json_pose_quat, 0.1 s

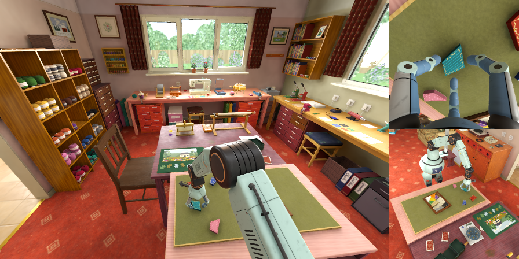R 543 139 45, 2 0 -100, 53 -85 1, 57, tips 0 -37 147, 31 18 147, -32 18 147. Base. Head -6 30. Camera 60 201 794, 86 -9 -50, -10 -99 0
{"arm": {"position": [0.543, 0.139, 0.045], "rotation": [0.002, 0.961, 0.277, 0.007], "gripper": 0.057, "thumb": [0.000, -0.037, 0.147], "index": [0.031, 0.018, 0.147], "middle": [-0.032, 0.018, 0.147]}, "base": [0.000, 0.000, 0.000], "head": [-0.102, 0.521]}

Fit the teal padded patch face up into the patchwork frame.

{"arm": {"position": [0.543, 0.140, 0.034], "rotation": [-0.001, 0.961, 0.278, 0.003]}}
